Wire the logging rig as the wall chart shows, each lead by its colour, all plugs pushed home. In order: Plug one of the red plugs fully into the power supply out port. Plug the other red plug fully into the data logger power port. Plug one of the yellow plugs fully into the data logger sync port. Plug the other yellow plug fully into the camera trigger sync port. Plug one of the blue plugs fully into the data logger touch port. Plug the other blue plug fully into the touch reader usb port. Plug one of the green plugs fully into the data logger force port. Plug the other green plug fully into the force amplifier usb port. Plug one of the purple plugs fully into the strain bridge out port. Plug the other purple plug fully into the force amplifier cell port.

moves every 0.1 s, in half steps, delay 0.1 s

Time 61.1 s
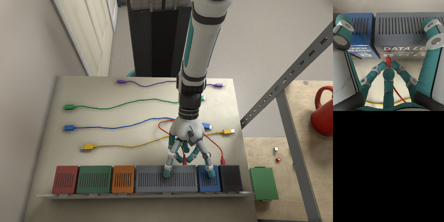C564 R521671292500572430441556558081t500388633i601467636m509509644r513483593l489495644e518525352

Rt500493494i506498497m504506500l492498500
Rt500493494i505498497m501502501l498500501
Ri504498497m498499502l501501502
Ri502499498m496497501l505502501
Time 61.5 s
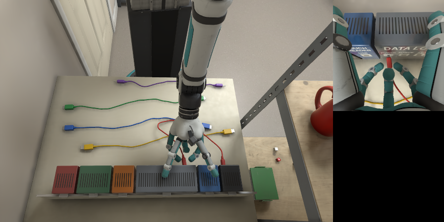C564 R521671292500572430441556558093t500378625i610465631m514515644r513483593l481493644e518525352

Rt500501500m497498501l503502501
Rm498499501l502501501
Rt500500499m498499501
Rt500496497
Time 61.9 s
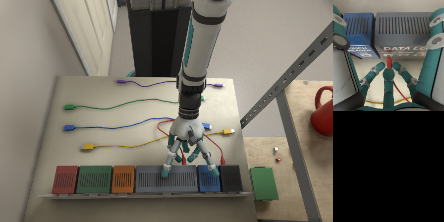C564 R521671292500572430441556558090t500379626i611464629m511514646r513483593l484495646e518525352

hold
Rm499499499
R497498503t500501500m499499498
R496500508t500501501
